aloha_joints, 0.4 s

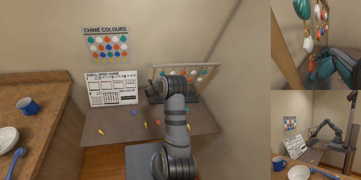R joints 6 45 7 105 70 -46 26, 595 -116 166, 75 -6 -66, -8 -100 -1, 32, tips 13 9 104, 12 71 105, 6 36 61. Torso joints 590. Base. Head -7 49. Camera 18 150 820, 66 -8 -75, -12 -99 0
[0.104, 0.789, 0.120, 1.827, 1.223, -0.803, 0.458, 0.40, 0.013, 0.009, 0.104, 0.012, 0.071, 0.105, 0.006, 0.036, 0.061, 0.590, 0.000, 0.000, 0.000, -0.118, 0.848]

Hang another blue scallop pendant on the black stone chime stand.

[0.109, 0.568, 0.132, 2.115, 1.126, -0.731, 0.447, 0.40, 0.013, 0.008, 0.104, 0.012, 0.071, 0.105, 0.006, 0.036, 0.062, 0.590, 0.000, 0.000, 0.000, -0.118, 0.848]
